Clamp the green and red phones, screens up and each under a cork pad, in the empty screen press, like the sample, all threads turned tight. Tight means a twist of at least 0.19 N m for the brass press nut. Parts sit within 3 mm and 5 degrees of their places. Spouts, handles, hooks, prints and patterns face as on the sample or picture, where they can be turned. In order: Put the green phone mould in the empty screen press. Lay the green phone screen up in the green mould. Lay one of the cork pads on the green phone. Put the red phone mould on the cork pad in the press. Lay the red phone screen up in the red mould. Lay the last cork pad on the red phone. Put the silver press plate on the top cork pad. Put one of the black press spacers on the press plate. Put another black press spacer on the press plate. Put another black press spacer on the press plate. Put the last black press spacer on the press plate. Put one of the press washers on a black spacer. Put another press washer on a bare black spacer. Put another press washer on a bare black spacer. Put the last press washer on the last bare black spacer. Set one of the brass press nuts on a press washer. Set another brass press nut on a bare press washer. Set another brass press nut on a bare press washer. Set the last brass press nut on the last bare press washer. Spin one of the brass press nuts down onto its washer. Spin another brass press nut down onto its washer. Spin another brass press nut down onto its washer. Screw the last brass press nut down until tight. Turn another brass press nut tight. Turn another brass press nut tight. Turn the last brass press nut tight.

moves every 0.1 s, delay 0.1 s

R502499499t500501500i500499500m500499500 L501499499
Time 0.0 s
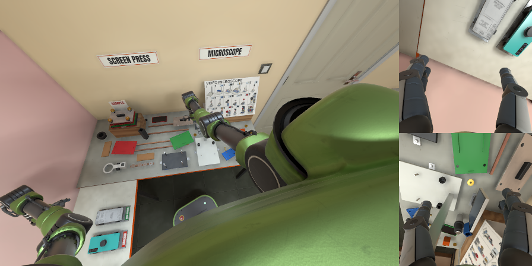C559 R494712394500600500451500587126t500425646i512574647m488574647e517626334 L323712248500600500549500413126t500575645i512426647m488426647e395639234

R499501502506499502500t500509500i500491500m500491500 L498499499500496504500
R496503506515496506500t500512500i500488500m500488500 L493499498501489510500
R494503505523493509500t500511500i500489500m500489500 L489499496501481517500
R495501501529491511500t500510499i500490499m500490499 L487497494502475521500
R497497494532489511500t500511500i500489500m500489500 L486496492503472523500
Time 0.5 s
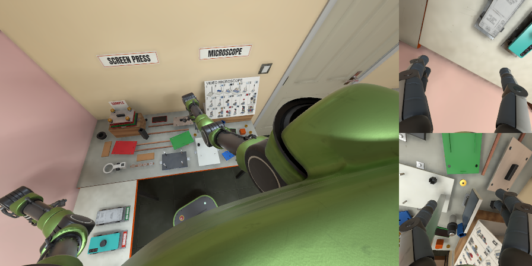C559 R492713396494599515448484584107t500437646i512561647m488561647e520634327 L320712248489599500558506419126t500575645i512426647m488426647e396640233

R500488478528480506500t500506501i500496501m500496501 L486492490504468525500
R502479464522470498500t500501500i500499500m500499500 L487490487505464526500
R501476459515461489500t500504500i500497500m500497500 L490487484506460527500
R498478464509456484500t500519500i500485500m500485500 L493484482507457527500
R495482471505454480500t500503499i500497499m500497499 L498482480508455525500
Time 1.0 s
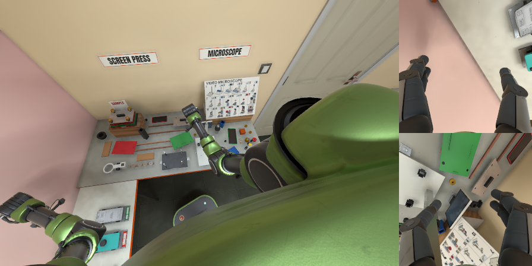C559 R491707386481590540421462547084t500450646i512551647m488551647e529653296 L313708243455589491583538459126t500575645i512426647m488426647e406648229

R494484477501454479500t500512499i500491500m500491500 L503480479509454523500
R494486480497454478500t500492499i500505499m500505499 L510479478510454521500
R495486481492454478500 L515479477512454520500
R495487483488454479500 L521479478513453518500
R495487484484455480500i500503500m500503500 L526480478515453517500
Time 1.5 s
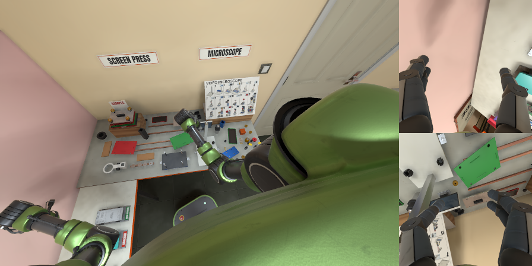C559 R488701377487596525401489490084t500449645i512550646m488550646e529654291 L316700234443576470575563517126t500575645i512426647m488426647e417653224

R495487484483455482500 L531480481516452514500
R495488483484454484500 L535481483517453513500
R495488482488452488500 L539482486519453510500
R495487481493450493500 L543483489520453509500
R495487479496449496500 L546483493522453506500
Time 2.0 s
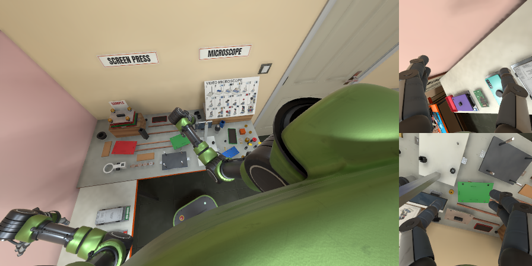C559 R486697370499600502425500434086t500448645i512551647m488551647e527654291 L329693227455577454536562570126t500575645i512426647m488426647e430657219

R496486478499448498500 L549483498524454505500
R495486477500448499500 L551482503525455502500
R494485477500448500500 L552481508526455501500
R493484476500450500500 L553479513528456498500
R493483476500452501500 L553478518529457497500
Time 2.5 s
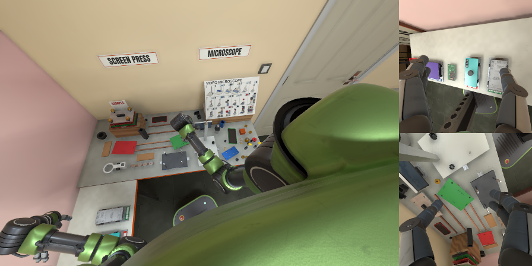C559 R483692363500600500479500402086t500448645i512551647m488551647e533657283 L346687229476589460487538592126t500575645i512426647m488426647e440659217

R493484476500459501500 L553475522530459495500
R494486478500466501500 L551473524530462494500
R497490484501478500500 L544474523527468493500
L536477521522475494500
R500497496500495500500 L523484514515484495500
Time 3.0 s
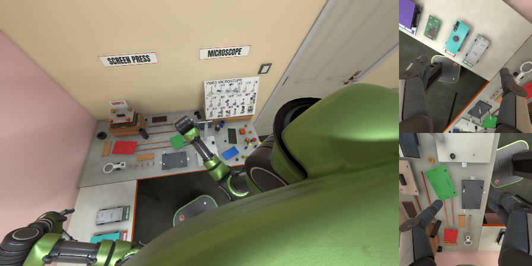C559 R480687355500600500527500404086t500448645i512551647m488551647e538658276 L366678238496599490442506581126t500575645i512426647m488426647e454659214

L513491508
hold
hold
hold
hold
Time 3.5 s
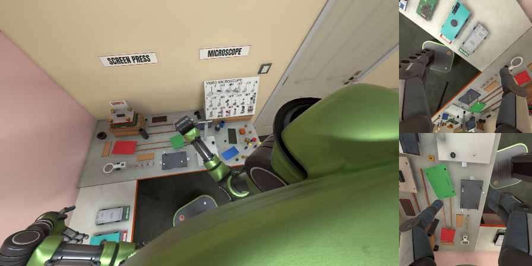C559 R480686354500600500529500404086t500448645i512551647m488551647e539658275 L370675241500600500434500575126t500575645i512426647m488426647e458658213

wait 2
R502500499 L501499499
hold
R502499498
hold
L502500498
hold
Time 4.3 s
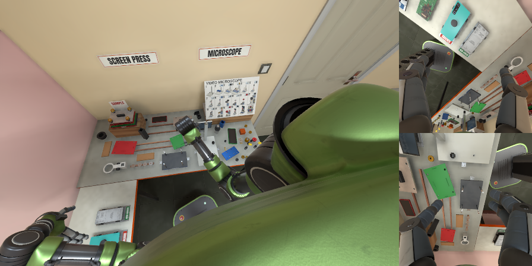C559 R480686354500600500529500404086t500448645i512551647m488551647e539658275 L370675241500600500434500575126t500575645i512426647m488426647e457658213

hold
R501500500
B506495504
B517487513
L501499502 B530477523
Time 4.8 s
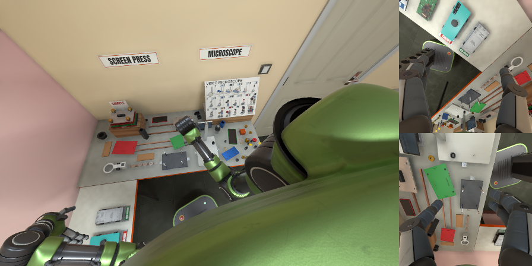C559 R480686355500600501529500404086t500448645i512551647m488551647e539659276 L371675241500600500434500575126t500575645i512426647m488426647e458658214

B539469529
B545464533
B546464534
B542468531
B533475525
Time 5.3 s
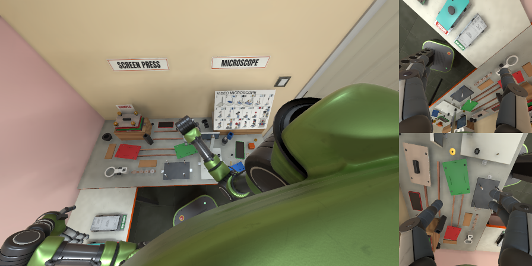C559 R480687354500600500529500404086t500448645i512551647m488551647e538658270 L370675240500600500434500575126t500575645i512426647m488426647e456658209

B521484516
B508494507
hold
hold
hold
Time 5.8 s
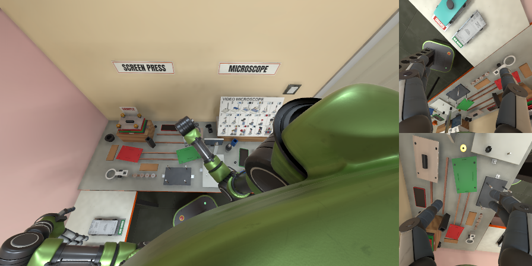C559 R481686353500600500529500404086t500448645i512551647m488551647e540658274 L371675240500600500434500575126t500575645i512426647m488426647e458658213

hold
hold
R501501503
hold
hold
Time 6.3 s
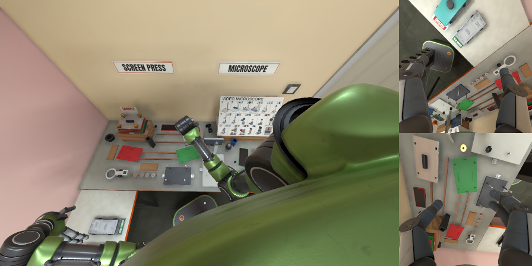C559 R480687354500600500529500404086t500448645i512551647m488551647e539658274 L370675240500600500434501575126t500575645i512426647m488426647e457658212

hold
hold
hold
hold
L501500500
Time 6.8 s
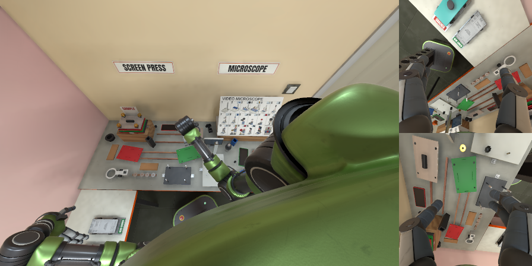C559 R480686354500600500529500404086t500448645i512551647m488551647e539658276 L370675241500600500434500575126t500575645i512426647m488426647e458658214

R501503499e500503500 L501502499e500503500
R501507498e500508500 L501508498e500508500
R501514498e500515500 L501514498e500515500
R501521499e500522500 L501522499e500522500
R501528500e500526500 L501528500e501526500
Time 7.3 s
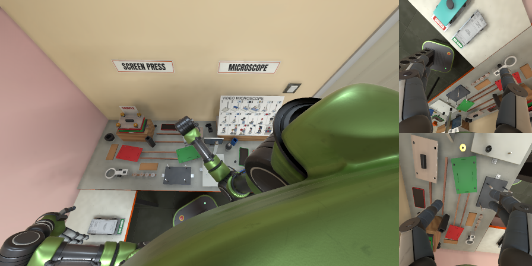C559 R480687354500600500529500404086t500448645i512551647m488551647e539658275 L370675241500600500434500575126t500575645i512426647m488426647e458658214

R501533500e501528499 L501533500e502528499
R501533500e501529499 L501533500e503528499
R501531499e501529499 L501531499e502528500
R501529499e500529500 L501529499e501528500
R501527499e500529500 L501527499e500529500
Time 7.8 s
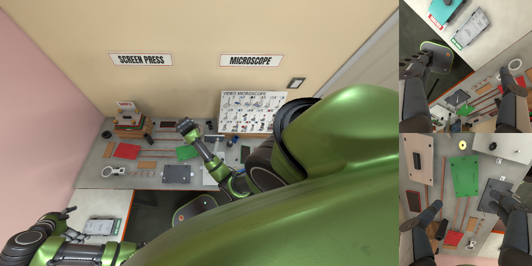C559 R480688354500600500529500404086t500448645i512551647m488551647e539658275 L370677241500600500434500575126t500575645i512426647m488426647e459658213

R501528499e500529500 L501528499e500529500
R501528499e500529500 L501528499e500529500
R501528499e500529500 L501527499e499529500
R501528499e500529500 L501528499e500529500
R501528499e500529500 L501528499e500529500
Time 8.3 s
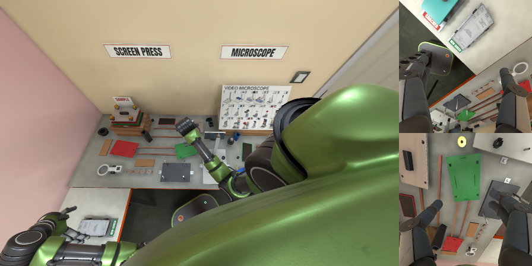C559 R480688354500600500529500404086t500448645i512551647m488551647e539659275 L371677241500600500434500575126t500575645i512426647m488426647e459658213

R501528499e500529500 L501529499e500529500
R501528500e499529501 L501528499e500529500
R500527500e499529501 L501527500e499529500
R500528500e499529501 L501527500e499529500
R500528499e500529500 L501528500e499529500
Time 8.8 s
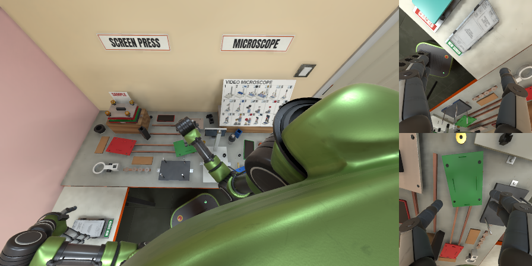C559 R480688354500600500529500404086t500448645i512551647m488551647e539658275 L371677241500600500434500575126t500575645i512426647m488426647e458658213

R501529499e500529500 L501529499e500529500
R501528499e500529500 L501528499e500529500
R501525499e499529501 L501525499e498529500
R501519499e498527502 L501519499e496527501
R501512500e498519502 L500512499e496520501
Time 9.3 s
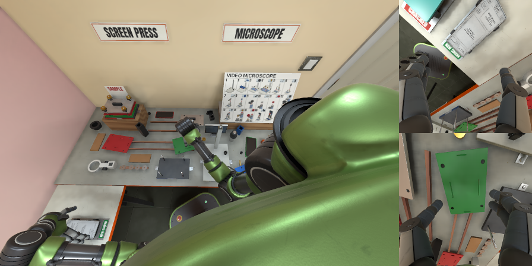C559 R480687354500600500529500404086t500448645i512551647m488551647e539658275 L371676241500600500434500575126t500575645i512426647m488426647e458658213

hold
L500502500
R501501499
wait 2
R500511499 L501500499
R500519500
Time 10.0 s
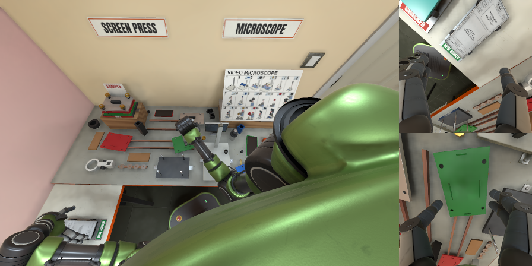C559 R480686354500600500529500404086t500448645i512551647m488551647e539658275 L370675241500600500434500575126t500575645i512426647m488426647e457658213

R501519500
R501512500
hold
hold
hold
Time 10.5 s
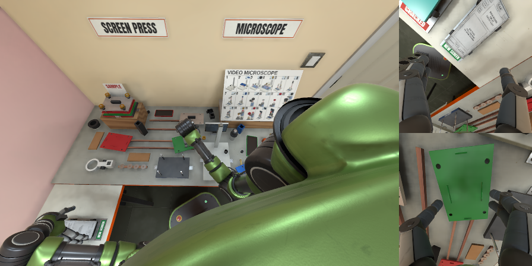C559 R480691354500600500529500404086t500448645i512551647m488551647e540659274 L371675241500600500434500575126t500575645i512426647m488426647e457658213

hold
hold
hold
hold
R500500500
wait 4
R501501499499500500500
R500503500498500500500
R500505500496500500500
R500505500496500500500
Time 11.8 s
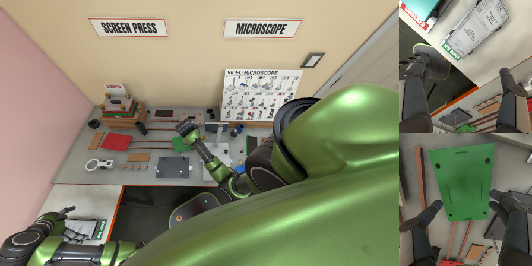C559 R480692354500600499529499404086t500448645i512551647m488551647e539658275 L371675241500600500434500575126t500575645i512426647m488426647e458658213

R501505500496500500500
R501505500496500501500
R501506500496500501500
R501506501496500500500
R500506500
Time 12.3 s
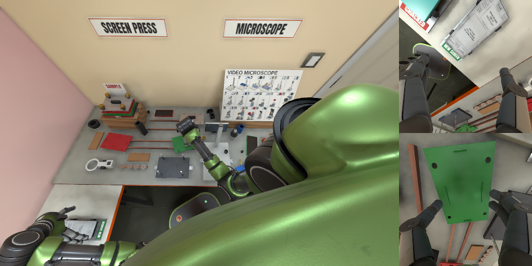C559 R480694354500600494529494404086t500448645i512551647m488551647e539658276 L371675241500600500434500575126t500575645i512426647m488426647e458658213

R500506500
R501507500
R501507500
R501507499
R501507499
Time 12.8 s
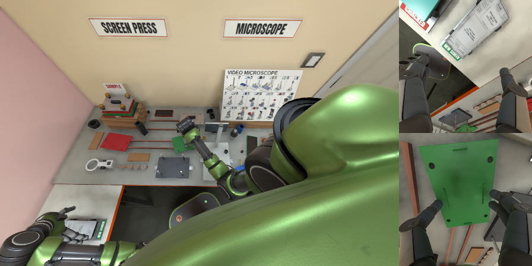C559 R480697355500600491529492405086t500448645i512551647m488551647e538658277 L371675241500600500434500575126t500575645i512426647m488426647e458658213

R501507499
R501508499
R501507500
R501507499
R501499499
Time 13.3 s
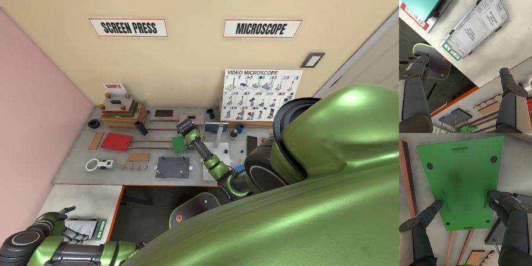C559 R480700355500600492529492405087t500448645i512552646m488552646e538658277 L371675241500600500434500575126t500575645i512426647m488426647e457658214

hold
hold
Rt500499500
Rt500499501
hold
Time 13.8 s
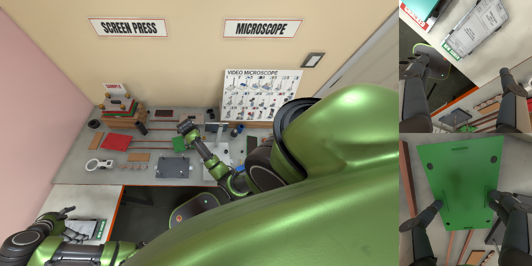C559 R480700354500600491529492405087t500447645i512552646m488552647e539658276 L371675241500600500434500575126t500575645i512426647m488426647e458658213

hold
R500494500
R500489501498500500500
R500484502495500500500
R501484502492500500500t500501499
R501487501
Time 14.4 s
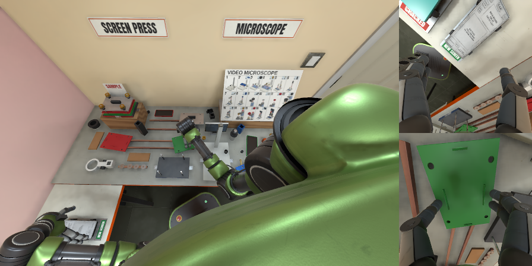C559 R480697355500599490529490405088t500447646i512552647m488552647e538658278 L371675241500600500434500575126t500575645i512426647m488426647e458658213

R501493500
hold
hold
hold
hold
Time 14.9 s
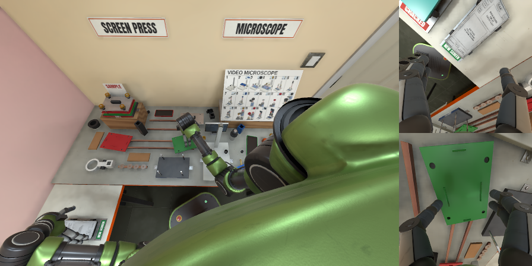C559 R480694355500599484529485406087t500448645i512552647m488552647e536658280 L371675241500600500434500575126t500575645i512426647m488426647e458658213

R501501499502500501500
R501502498504499501500
R501504498506499501500
R500504498506500500500
R501505498
R500506499
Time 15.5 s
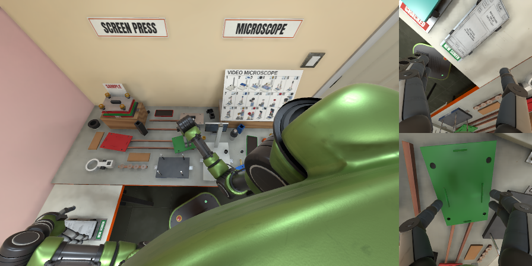C559 R480696355500600490530491405087t500448645i512552647m488552647e538658278 L371675241500600500434500575126t500575645i512426647m488426647e458658213

R501507499501500500500
R501507499
R501507499
R501507499
R501507499
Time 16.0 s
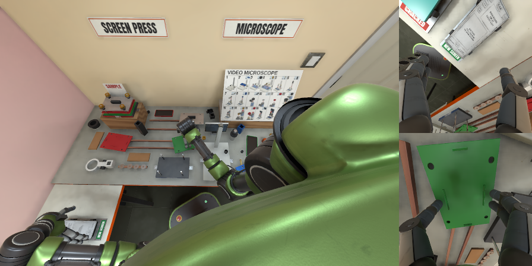C559 R480698354500600491530491405087t500448645i512552647m488552647e538658277 L371675241500600500434500575126t500575645i512426647m488426647e458658213

R501507500
hold
hold
R501499499
Rt500499501
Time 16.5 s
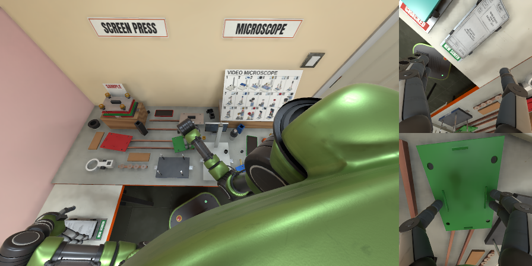C559 R480700355500600491530492405087t500448645i512552646m488552647e538658277 L371675241500600500434500575126t500575645i512426647m488426647e457658214

hold
hold
hold
hold
R500494500
R500489501498500500500
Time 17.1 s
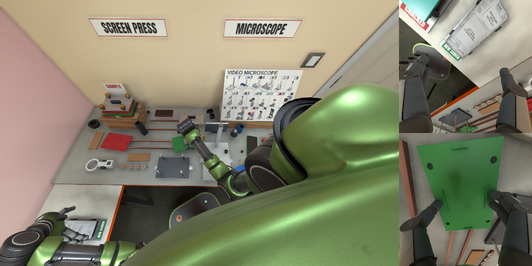C559 R480699354500600491530491405088t500447646i512552647m488552647e538658277 L371675241500600500434500575126t500575645i512426647m488426647e458658213

R500485501495500500500
R501485502492500500500
R501488501493500500500
R501493501495500500500
hold
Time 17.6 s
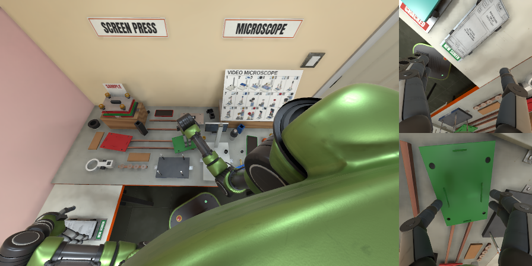C559 R480695355500599484530484406088t500447646i512552647m488552647e536658280 L371675241500600500434500575126t500575645i512426647m488426647e458658213

hold
R501499499
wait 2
R500501498503500500500
R500502498505500500500
R501503497507500500500
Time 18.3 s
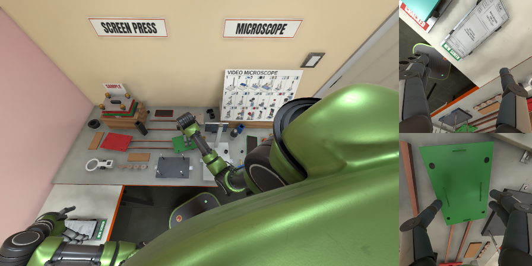C559 R480695355500599484529485406088t500447646i512552647m488552647e536658280 L371675241500600500434500575126t500575645i512426647m488426647e458658213

R501503497507500501500
R500504498506500501500
R500506498
R500507499
R501508500
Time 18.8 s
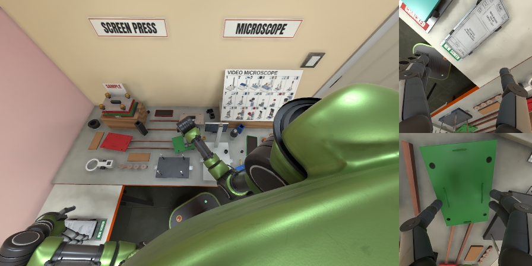C559 R480696354499600491530492405088t500447646i512552647m488552647e538658277 L371675241500600500434500575126t500575645i512426647m488426647e458658214

R501507500
R501507500
R501507499
R501507499
hold
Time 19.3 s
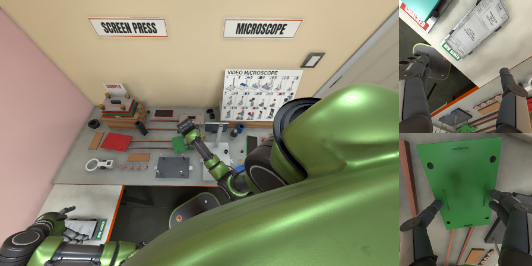C559 R480699355499600492530492405088t500447646i512552647m488552647e539658276 L371675241500600500434500575126t500575645i512426647m488426647e458658213

R501499499t500501499
hold
hold
hold
hold
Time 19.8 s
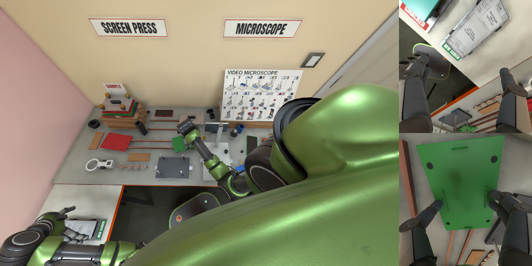C559 R480700355499600492530492405087t500448645i512552647m488552647e539658276 L371675241500600500434500575126t500575645i512426647m488426647e458658213

hold
hold
R501495500
R501491500499500500500
R501486501497500500500t500500501
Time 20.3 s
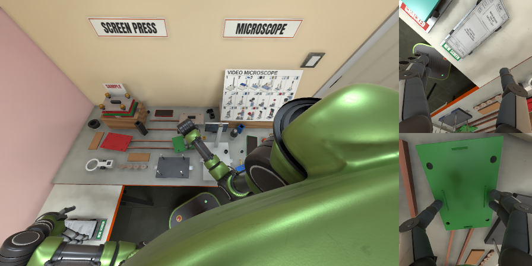C559 R480699354499600492530492405087t500448645i512552647m488552647e539658276 L371675241500600500434500575126t500575645i512426647m488426647e458658213

R501484501495500500500
R500487501495500500500
hold
hold
hold
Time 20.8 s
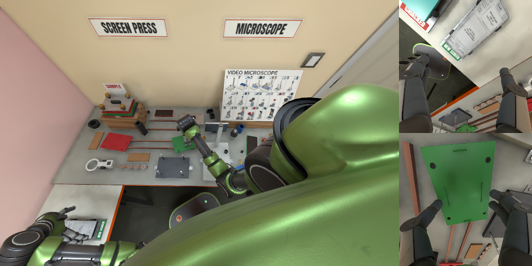C559 R480695355499599487529488405087t500448646i512552647m488552647e537658279 L371675241500600500434500575126t500575645i512426647m488426647e458658213

R501499499
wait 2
R501499498504500500500
R501499497508500500500
R501500496511500500500
R501500496511500500500
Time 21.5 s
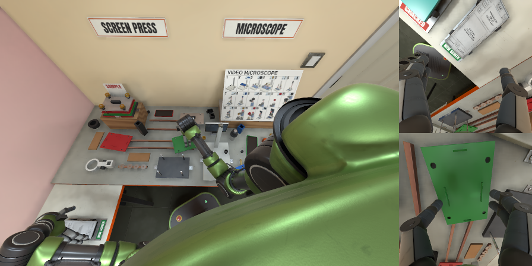C559 R480694355499599489529490405087t500448646i512552647m488552647e537658278 L371675241500600500434500575126t500575645i512426647m488426647e458658213

R501500497509500500500
hold
hold
hold
hold
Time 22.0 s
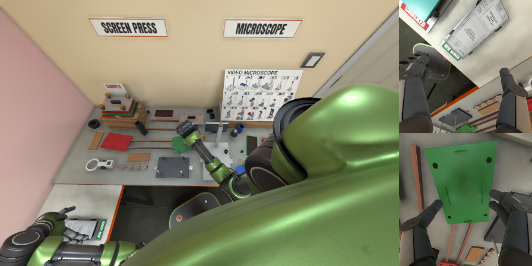C559 R480695354500600500529500404087t500448646i512552647m488552647e541659274 L371675241500600500434500575126t500575645i512426647m488426647e458658213

hold
R500501500
R500503500500500499500
R500504500
R501505500
R501506500
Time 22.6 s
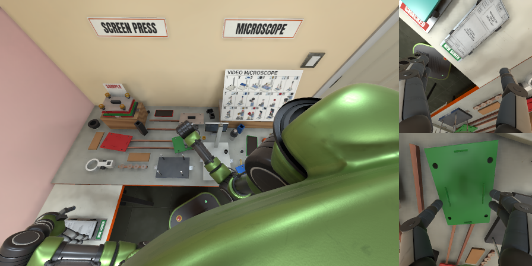C559 R480695354500600500529500404087t500448646i512552647m488552647e540659274 L371675241500600500434500575126t500575645i512426647m488426647e458658213

R501506500
R501506499
R501506499
R501506499
R500506499
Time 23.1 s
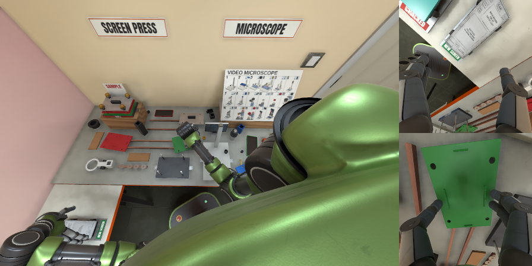C559 R480698354501600500529500404087t500448646i512552647m488552647e541659273 L371675241500600500434500575126t500575645i512426647m488426647e458658213

R500506500
R500505500
R501504500
hold
R501499499
Rt500500499
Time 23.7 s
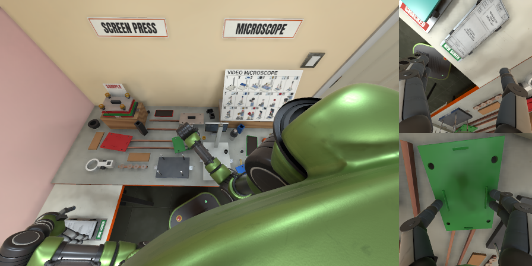C559 R480700355501600500529500404087t500448646i512552646m488552646e541659274 L371675241500600500434500575126t500575645i512426647m488426647e458658214

hold
hold
hold
hold
Rt500506500i500495500m500495500
hold
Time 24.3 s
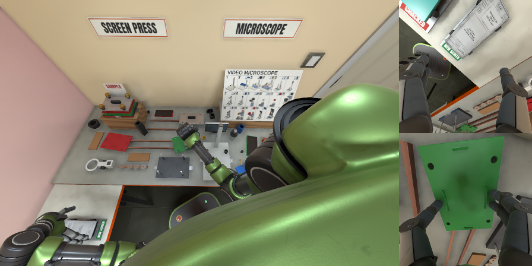C559 R480700354501600500529500404087t500448645i512552647m488552647e541659273 L371675241500600500434500575126t500575645i512426647m488426647e458658213

Rt500506500i500495500m500495500
Rt500506500i500495500m500495500
Rt500506500i500495500m500495500
Rt500501500i500495500m500495500
Rt500503500i500498500m500498500
Rt500506500i500496500m500496500
hold
Rt500507500i500495500m500495500
hold
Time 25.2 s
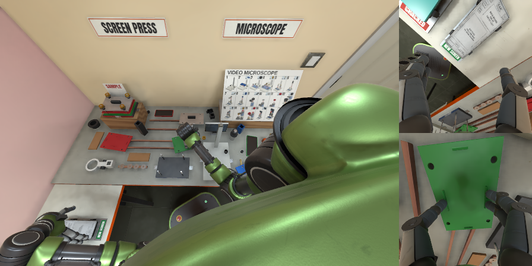C559 R480700354501600500529500404069t500458645i512544647m488544647e541659273 L371675241500600500434500575126t500575645i512426647m488426647e458658214

Rt500506500i500495500m500495500
Rt500506500i500494500m500494500
Rt500507500i500494500m500493500
Rt500507499i500492499m500492499
hold
Rt500507499
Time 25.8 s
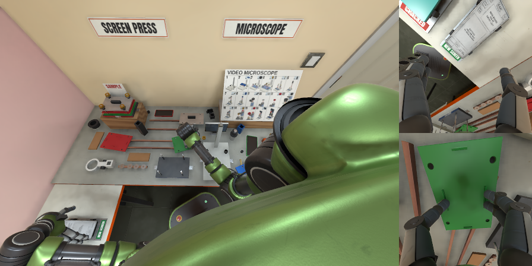C559 R480699354501600500529500404061t500462645i512539646m488539646e541659273 L370675241500600500434500575126t500575645i512426647m488426647e457658214

R501502499500499500500t500508499i500495500m500495500
Rt500509499i500494500m500494500
Ri500493500m500493500
Rt500510499i500492500m500492500
Rt500511499
Rt500512498i500491499m500491499
hold
R501501499t500514498i500490499m500490499
hold
R501500499
R501499499
R501498499
R501495499
R501491499
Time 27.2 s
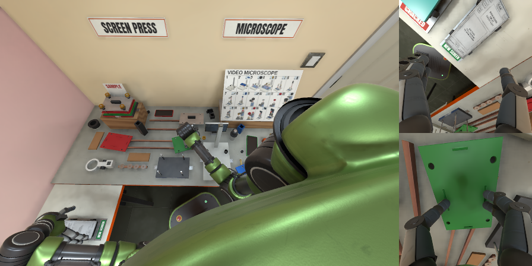C559 R480699354501600500530500405060t500462645i512540646m488540646e541659273 L371675241500600500434500575126t500575645i512426647m488426647e458658213

R501489500
hold
hold
hold
R501498499
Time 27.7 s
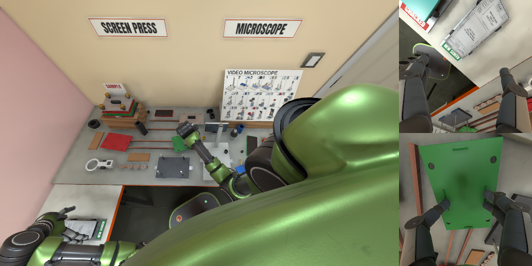C559 R480696354501600500530500405060t500462645i512540647m488540646e540659274 L371675241500600500434500575126t500575645i512426647m488426647e458658213

hold
hold
R500485498500501500500
R498471496500503500500
R494453489500506500500
R490444480500509500500
